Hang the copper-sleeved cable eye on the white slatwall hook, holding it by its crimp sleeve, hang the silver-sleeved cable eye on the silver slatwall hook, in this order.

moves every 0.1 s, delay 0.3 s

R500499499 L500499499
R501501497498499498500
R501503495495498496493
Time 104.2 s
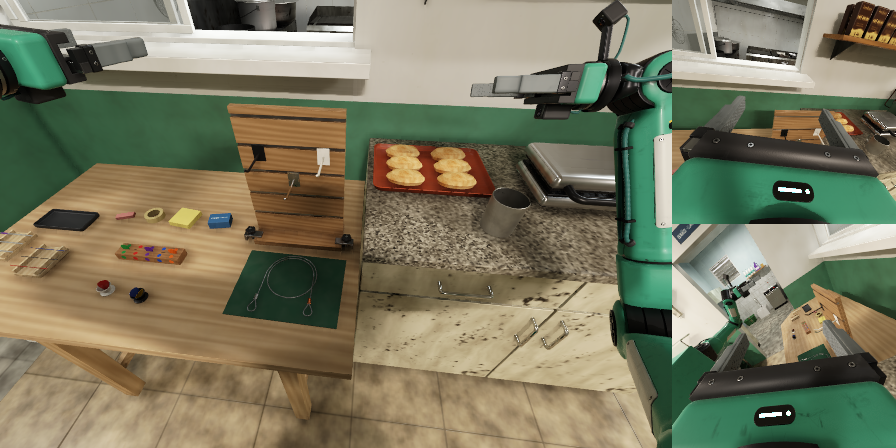C544 R557534367402508516518536592110e625602301 L422518363528508596596503471110e344562263

R502506491489498492500 L501499498
R503510487483497487491
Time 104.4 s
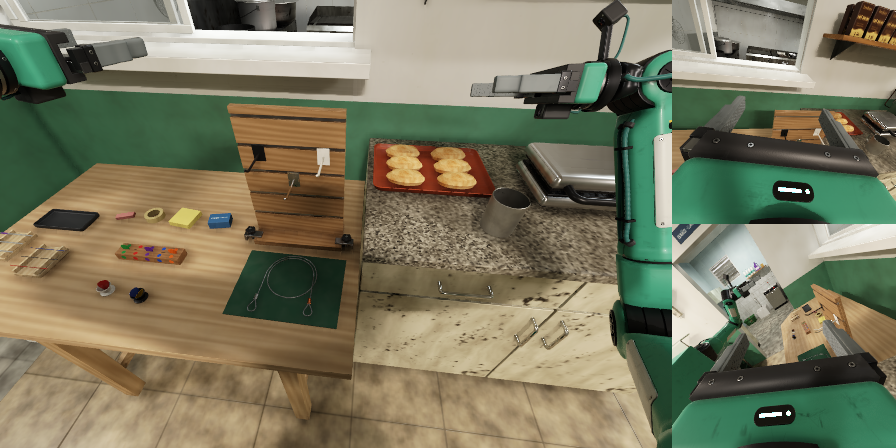C544 R556534367402508516518536591110e625602301 L422518364528508596596503471110e344562263

R504514483478497483500
R504516481476498481493
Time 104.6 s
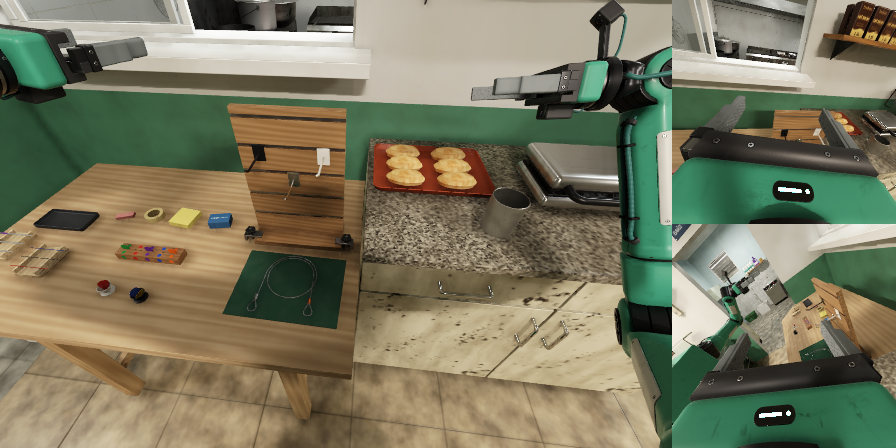C544 R557536366402513514518541590103e627600301 L422518364528508596596503471110e344562263

R504518480475501480500
R504521480475504480493
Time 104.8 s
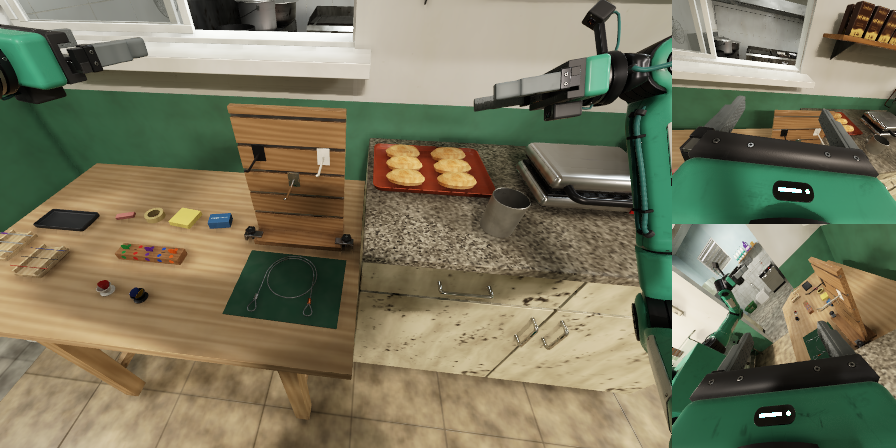C544 R558539362405530507523555581096e632592301 L422518363528508596596503471110e344562263

R504522480475508482500
R504524480475511483492
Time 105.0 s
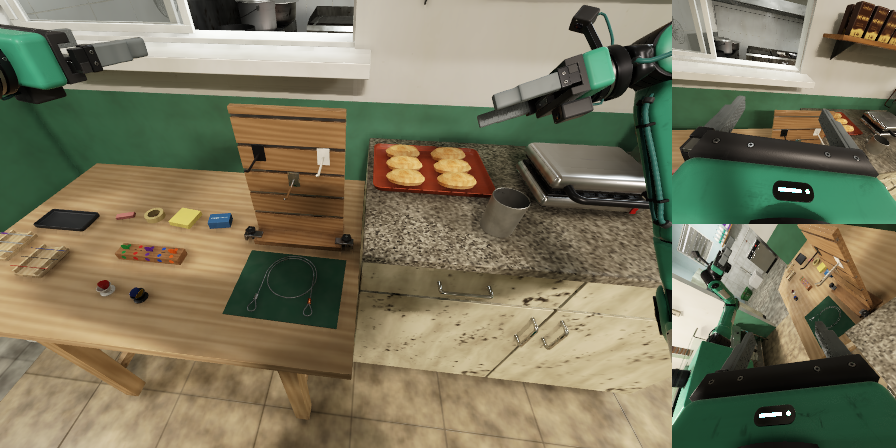C544 R558542359409541501529563572089e634589301 L422518363528508596596503471110e344562263

R503525480476514485500
R501527481477518488494
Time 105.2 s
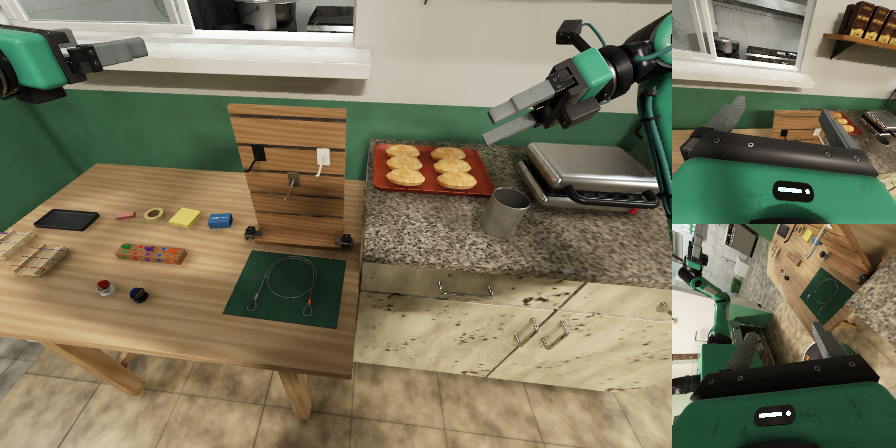C544 R559547355416554496542570558082e637584300 L422518363528508596596503471110e344562263

R500528482477520492500
R498529483477521496495
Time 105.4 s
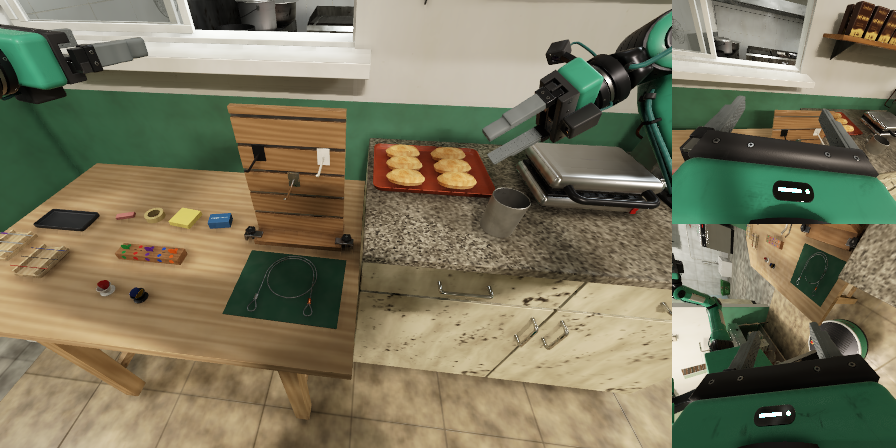C544 R560554350424565492559573534074e641580296 L422518363528508596596503471110e344562263

R496529485477522500500
R495528487478523503496e515506470
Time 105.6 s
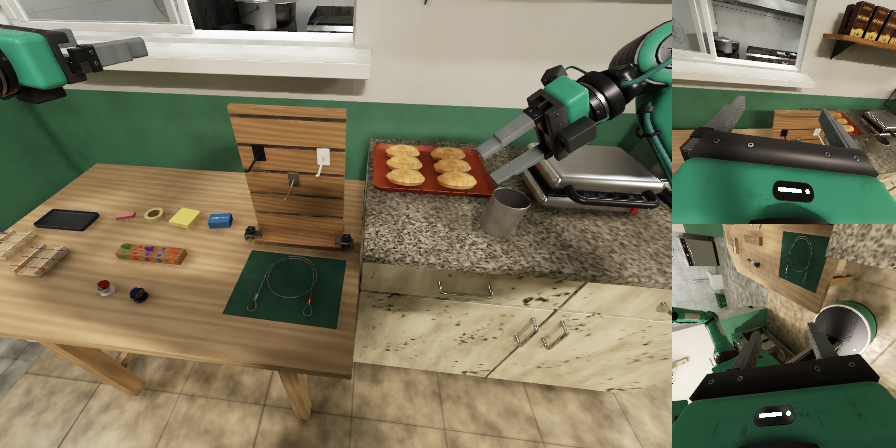C544 R560561346428568492568573511068e645579291 L422518363528508596596503471110e344562263

R495528488479523507500e515506466
R494526489480522510497
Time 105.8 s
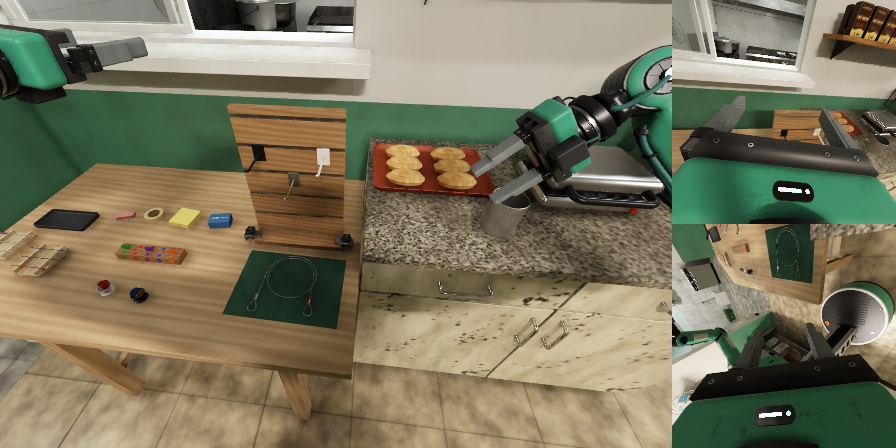C544 R559568343427568493568572486063e648580285 L422518364528508596596503471110e344562263

R493526490480521513500
R492526492481521515497
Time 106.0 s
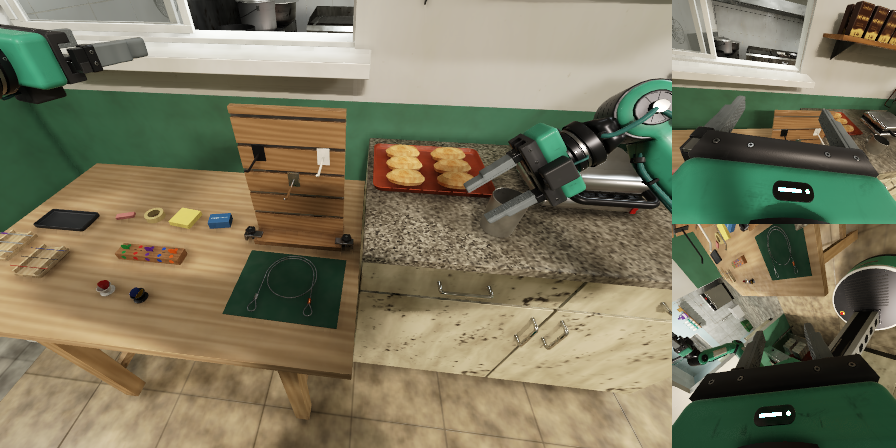C544 R558572341424565495563571468059e650580281 L422518364528508596596503471110e344562263

R491525494482520517500
R490525494483520518496
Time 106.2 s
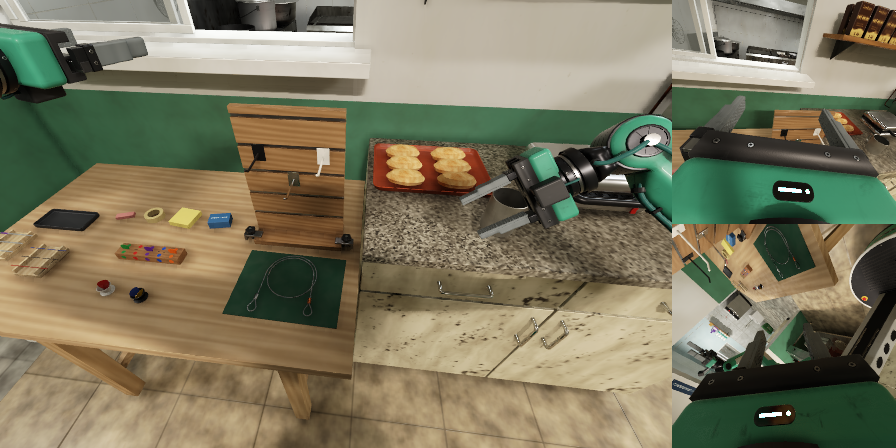C544 R556578338418557499549569447056e654581273 L422518364528508596596503471110e344562263

R488528496483520518500
R485530497483521517497
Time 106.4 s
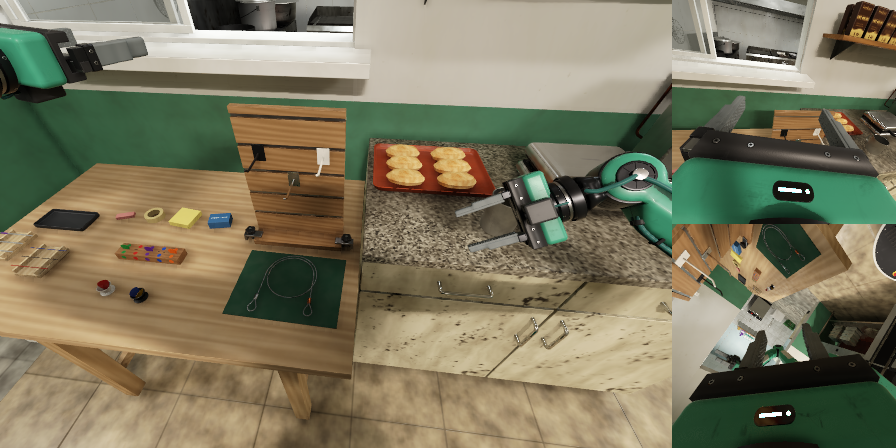C544 R554586337411544506526564427053e658578261 L422518364528508596596503471110e344562263

R480532499484522516500
R476534501484523515497
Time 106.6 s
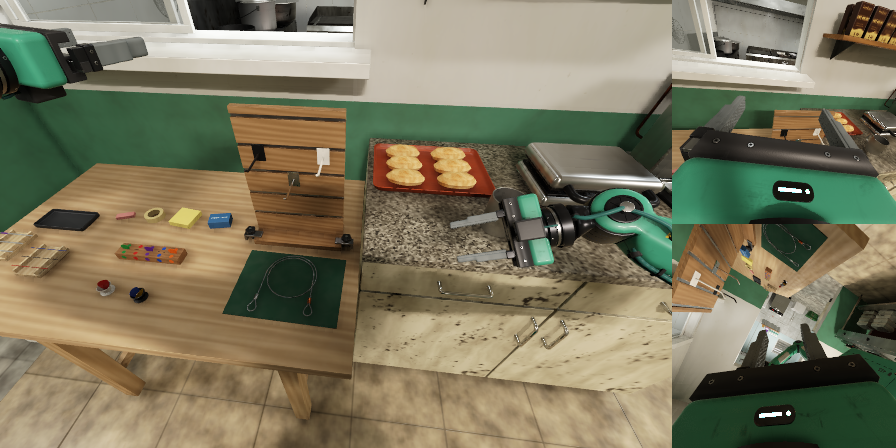C544 R551592336407533515506555417049e660577255 L422518364528508596596503471110e344562263

R478529502488520511500
R486517501494512505500
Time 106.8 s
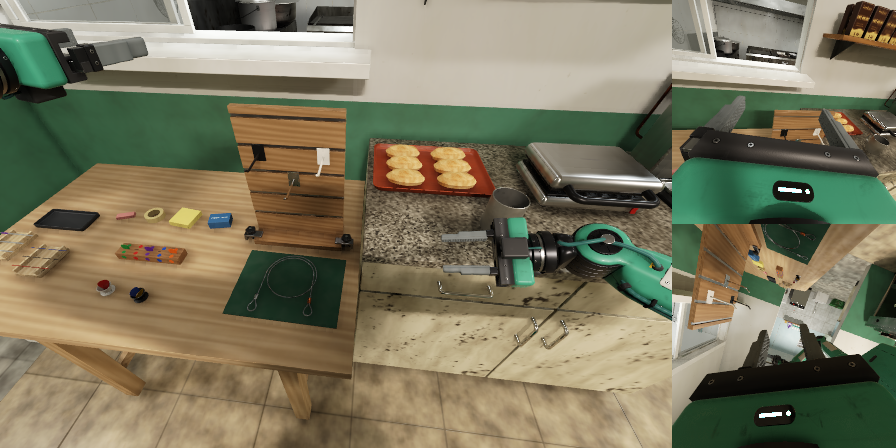C544 R548597336407526524490546412046e660577253 L422518364528508596596503471110e344562263

R491509500496507502500
R492507501497506501500
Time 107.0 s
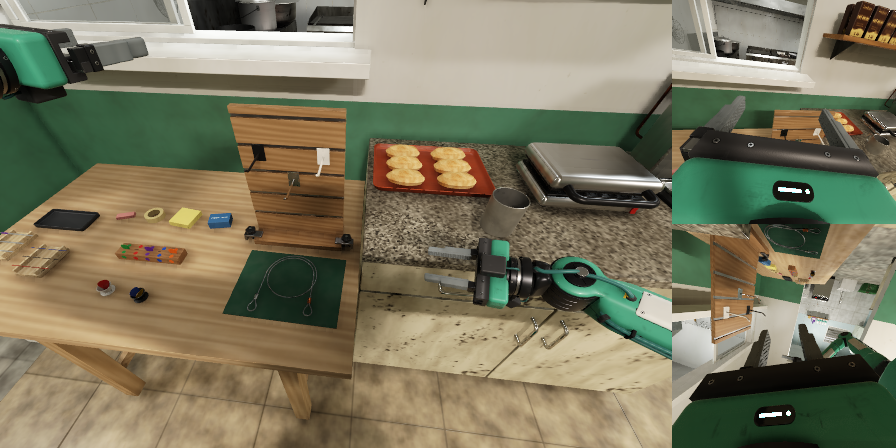C544 R543605336409520537471533410043e659582252 L422518364528508596596503471110e344562263

R492507501497506501500
R492507500497505502500
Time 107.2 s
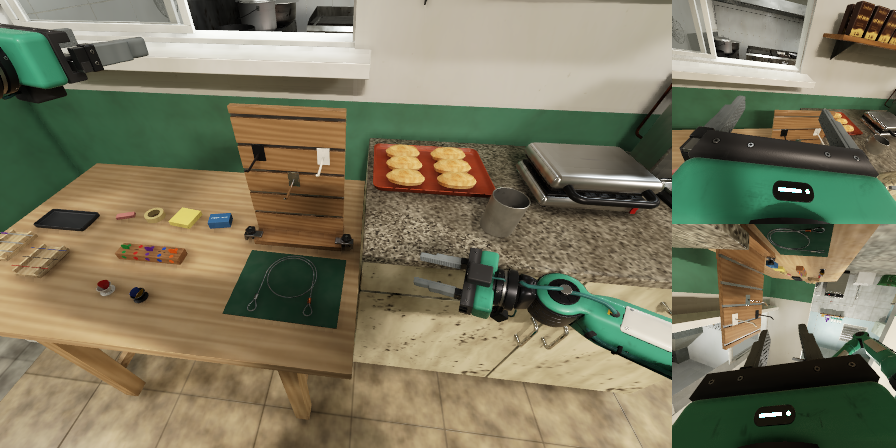C544 R540609337412519544462528412043e658584253 L422518364528508596596503471110e344562263

R491507500497505502500
R492508500497506502500
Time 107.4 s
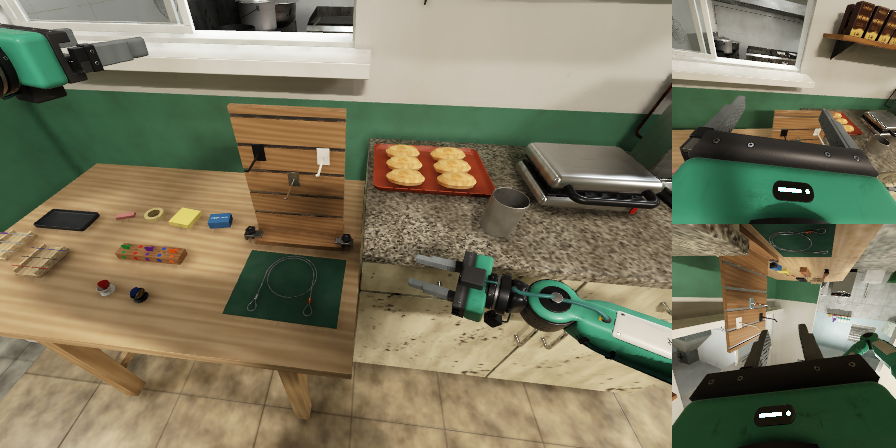C544 R538610337414519547459527413043e658584255 L422518364528508596596503471110e344562263

R494507501497506501500
R490511501496507501497
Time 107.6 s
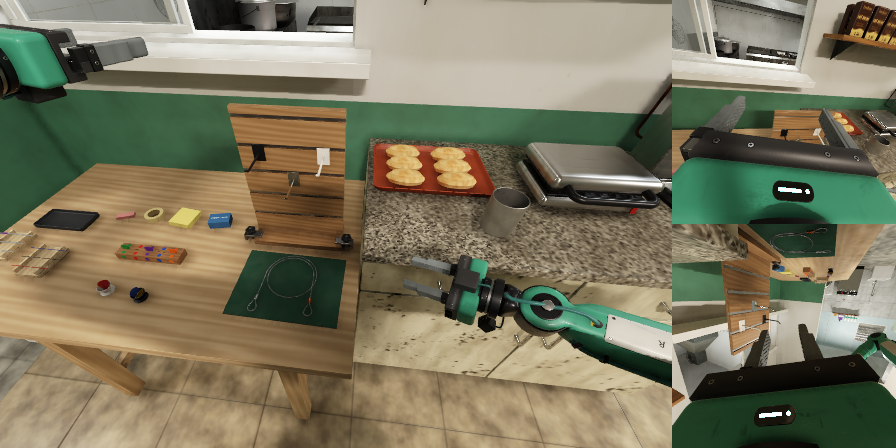C544 R536612337416519551454523414043e658581261 L422518364528508596596503471110e344562263

R481517503494513502500
R474524505491518501500
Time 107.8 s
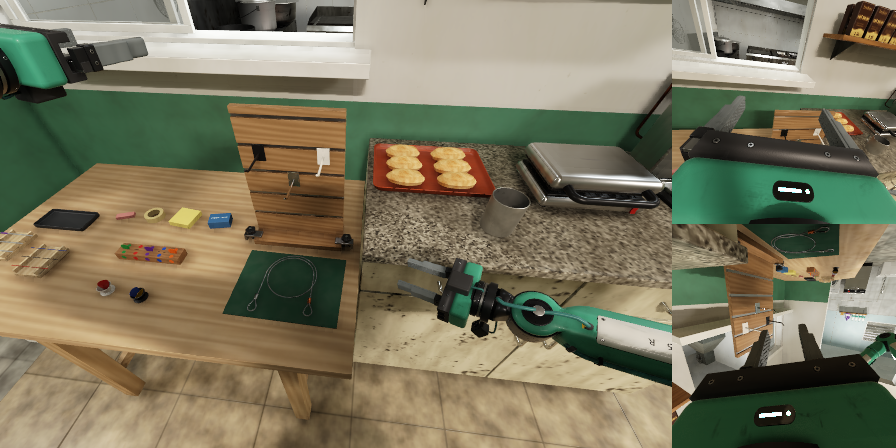C544 R534614338418519554449520416043e657578265 L422518364528508596596503471110e344562263

R469529507489521500500e466531551
R463533509487524499500e451543557
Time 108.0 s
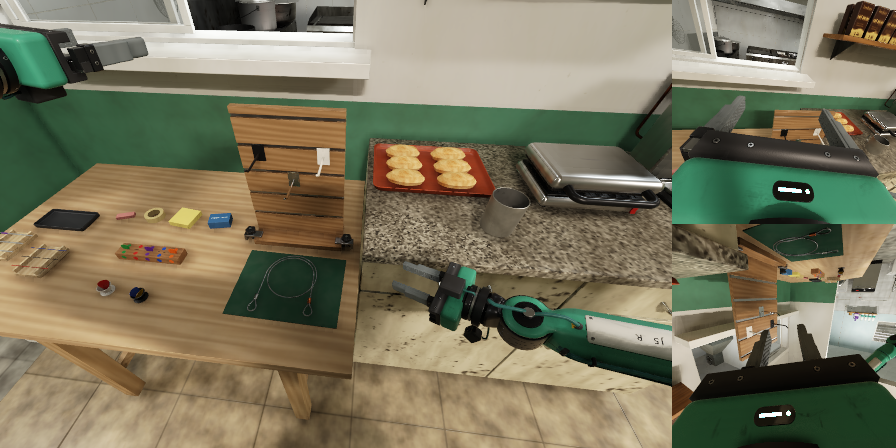C544 R532616339421520558444518419040e657579267 L422518364528508596596503471110e344562263

R458535510485527497497e434554558
R455535509484528496500e420557552
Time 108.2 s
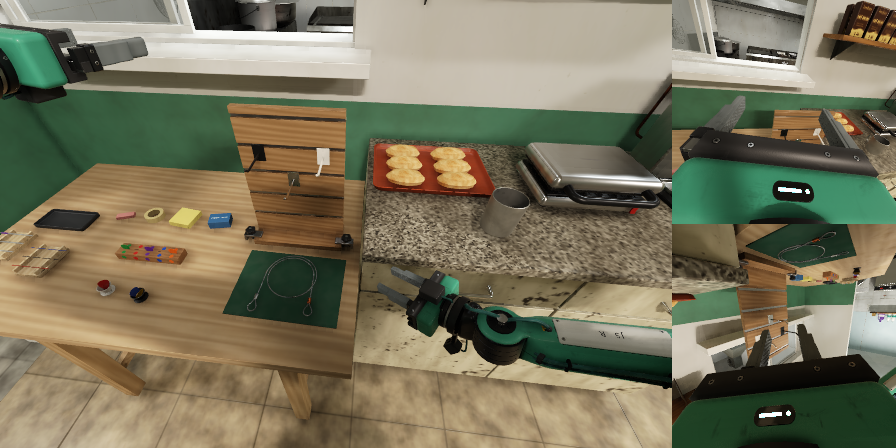C544 R525622340431524568432511427040e652583277 L422518364528508596596503472110e344562263

R455532509483528496500e412552542
R455531509481527496500e409544532
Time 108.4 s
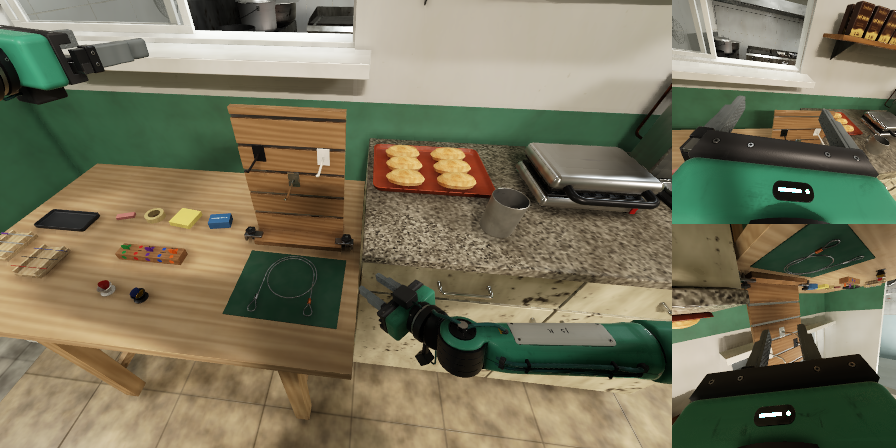C544 R517630342445532577420505440036e642592289 L422519364528508596596503471110e344562263

R455529508480526497500e410537521
R458525507481524498500e417528511
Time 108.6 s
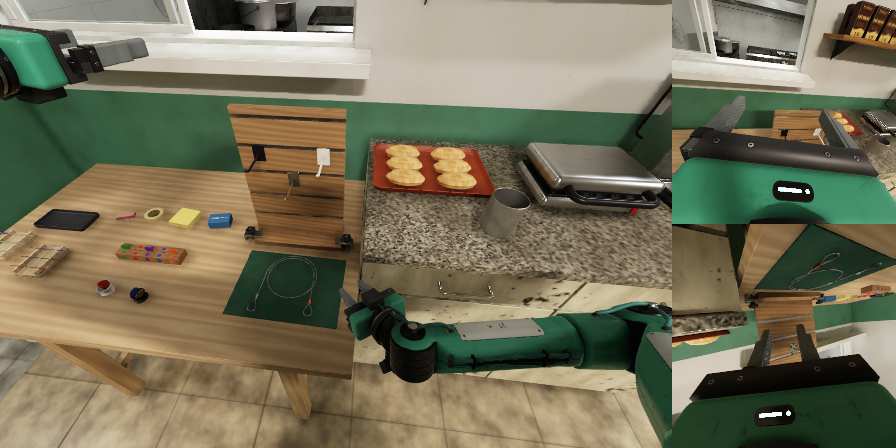C544 R507638344463543582409502458037e625605300 L422519364528508596596503472110e344562263

R465520505484520498497e432519504
R475514503488514499497e452511501
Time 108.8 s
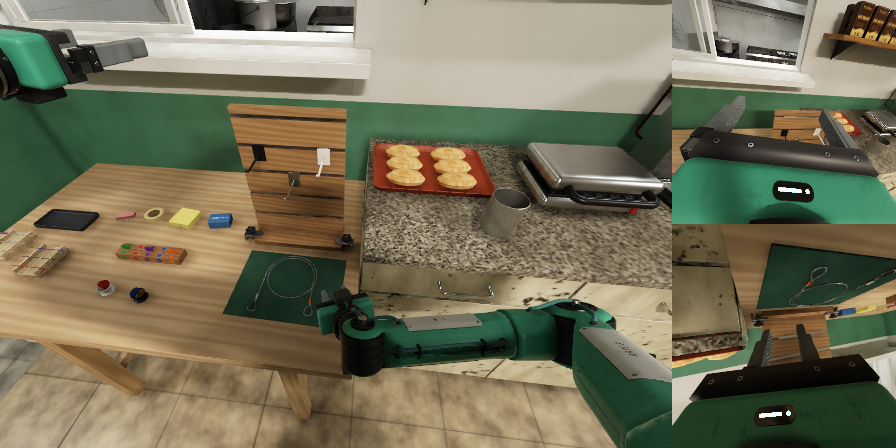C544 R497645347481557580403500477037e605615307 L422518364528508596596503472110e344562263

R487507502493508500500
R496503500497503501500
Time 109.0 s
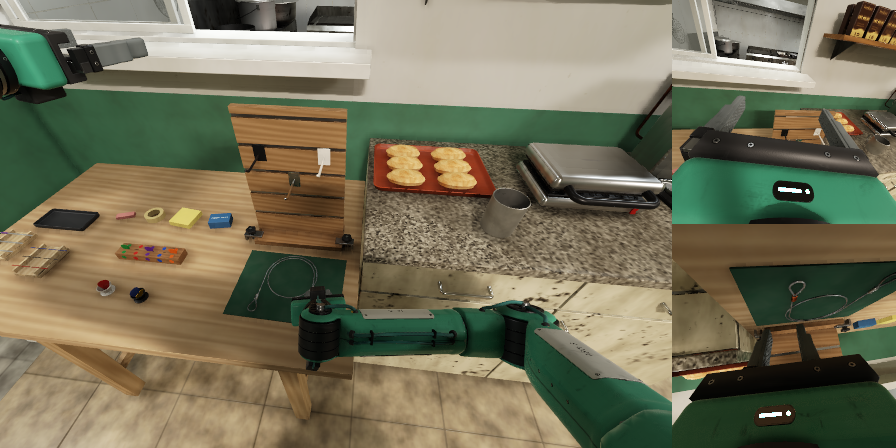C544 R488651348495568574400500494037e587621310 L422519363528508596596503472110e344562263

hold
hold
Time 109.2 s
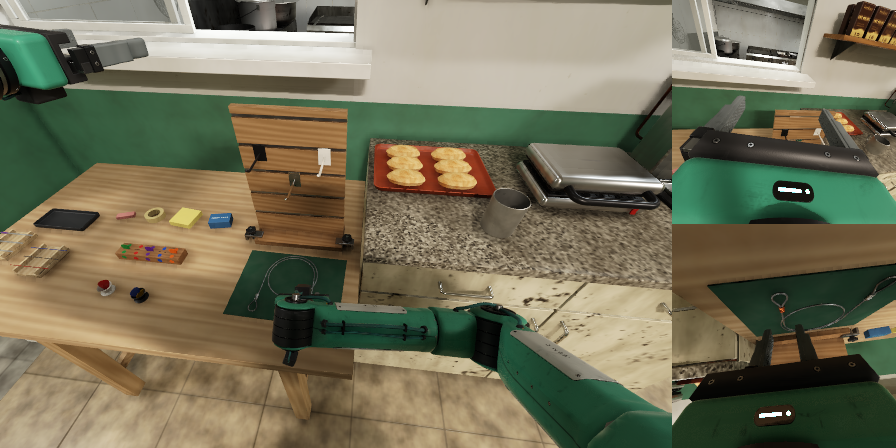C544 R483654349503574568400501504034e573624310 L422519363528508596596503471110e345562263

hold
hold
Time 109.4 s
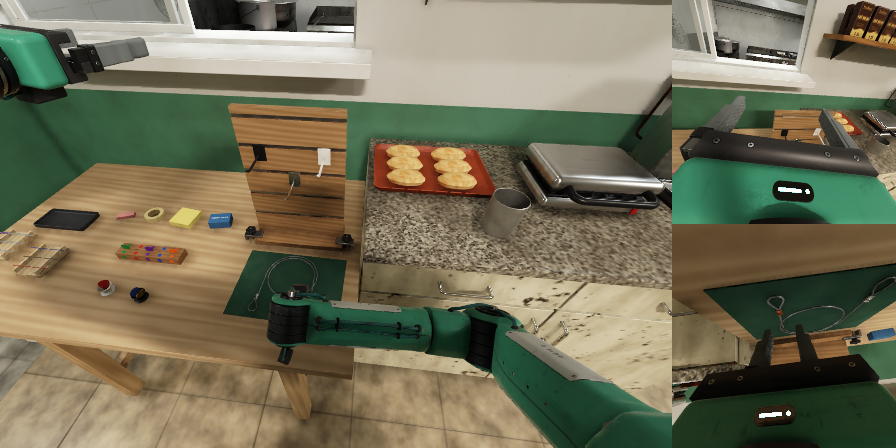C544 R482654349503574567400500504034e573625309 L423518363528508596596503471110e344562263

hold
hold
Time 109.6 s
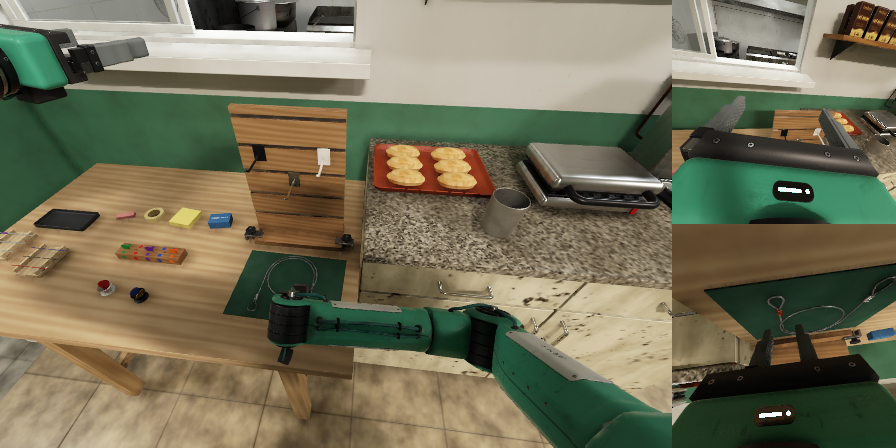C544 R482654349503574567400500504034e573625310 L422518363528508596596503471110e344562263

hold
hold
R501498499
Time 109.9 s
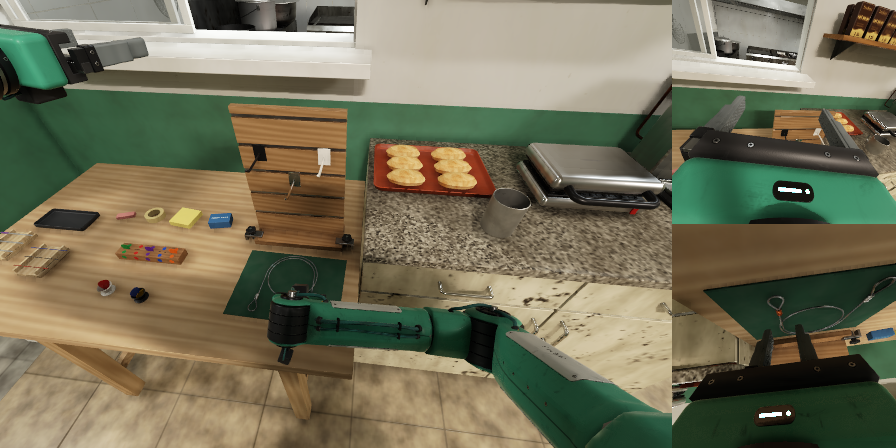C544 R482654349503574567400500504034e573625309 L422519364528508596596503471110e344562263

R502498499
hold
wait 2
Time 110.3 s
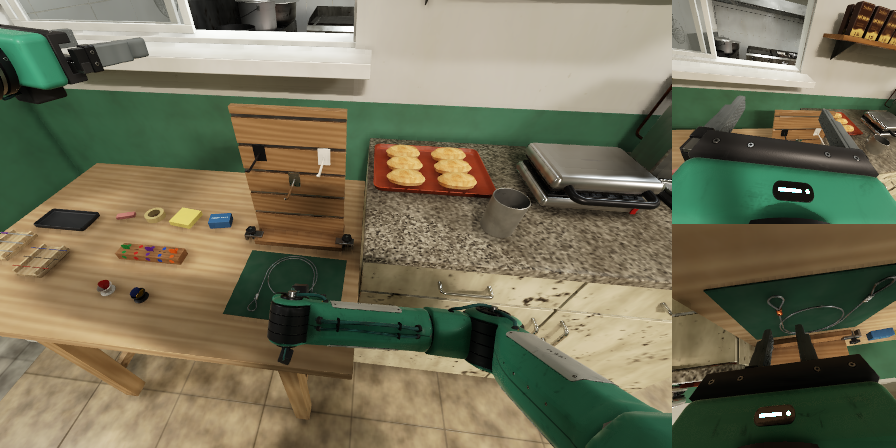C544 R482654349503574567400500504034e573625310 L422519364528508596596503471110e344562263

R502504503
R503510507500501500494
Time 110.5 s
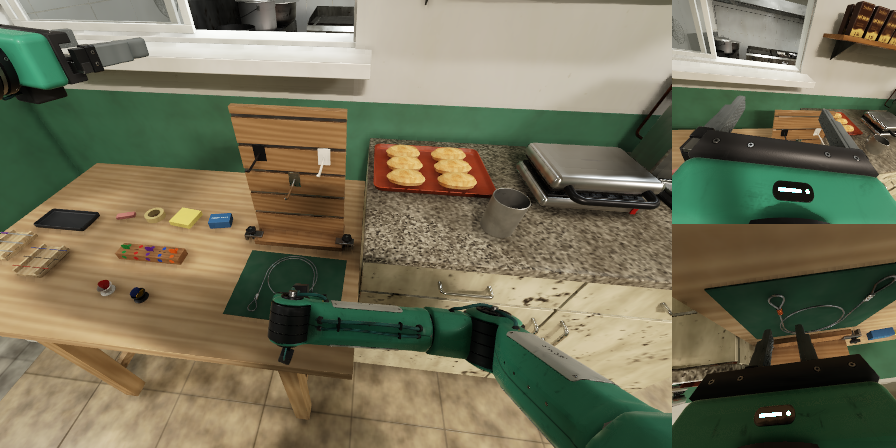C544 R482654349503574567400500504034e573625310 L422519364528508596596503471110e344562263

R504516510
R504520512500501500497
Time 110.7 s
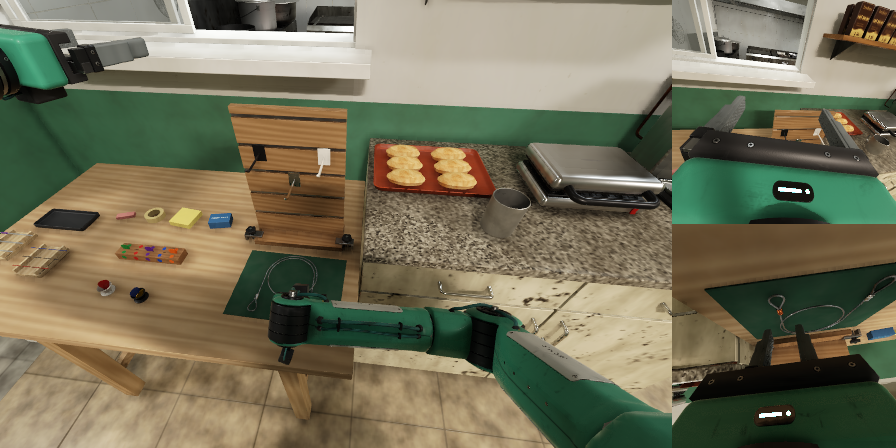C544 R483655350503574567400500504034e573625309 L422519364528508596596503471110e344562263

R503518509
R502511504
